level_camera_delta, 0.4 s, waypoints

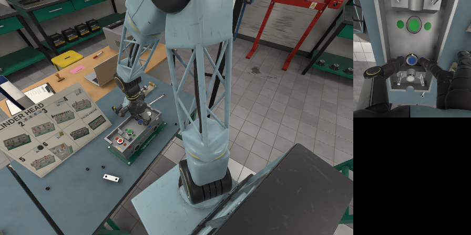R -201 666 494, -1 100 -1, -82 0 57, 39, tips 0 -33 176, 30 114 166, 0 30 178, -30 112 166. Base. Camera 780, 0 79 61, 100 0 0

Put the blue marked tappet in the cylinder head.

R500478500500500500501t500501500i500510492m500502500r500513491
